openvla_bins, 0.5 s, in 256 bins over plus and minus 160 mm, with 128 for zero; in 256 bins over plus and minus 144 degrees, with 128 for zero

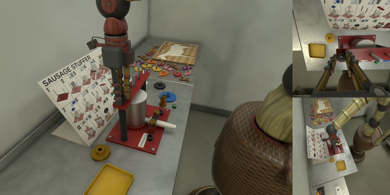R -84 -4 576, -2 82 58, 30 -55 78, 30. Camera 560, 2 -81 -58

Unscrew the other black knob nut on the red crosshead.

128 128 127 128 128 128 82
